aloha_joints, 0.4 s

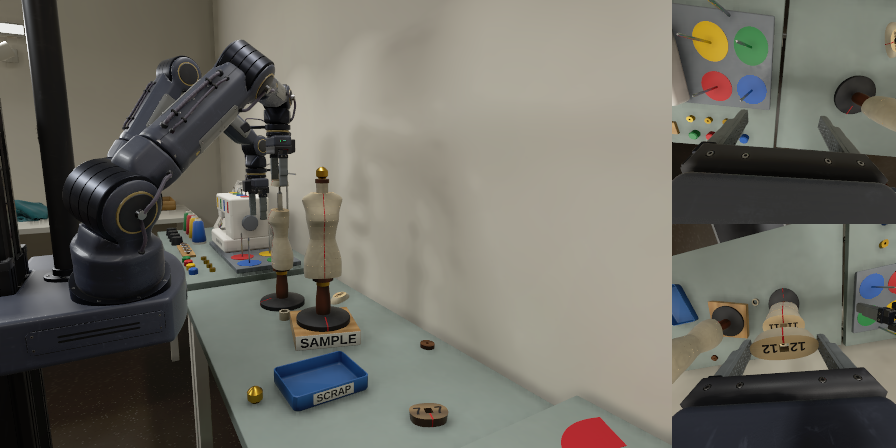R joints -31 56 30 58 -37 89 -114, 464 137 358, 0 0 -100, 12 99 0, 93. L joints -10 32 -38 92 0 54 -23, 472 370 234, 0 0 -100, 0 -100 0, 102. Torso joints 528. Base. Camera 71 -928 429, 47 87 -17, 88 -47 0
[-0.177, 0.553, -0.666, 1.602, 0.008, 0.942, -0.394, 0.93, -0.540, 0.977, 0.522, 1.004, -0.637, 1.559, -1.990, 0.84, 0.528, 0.000, 0.000, 0.000]

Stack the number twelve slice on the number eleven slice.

[-0.177, 0.553, -0.666, 1.602, 0.008, 0.941, -0.394, 0.93, -0.512, 0.998, 0.509, 1.094, -0.651, 1.457, -1.962, 0.81, 0.528, 0.000, 0.000, 0.000]
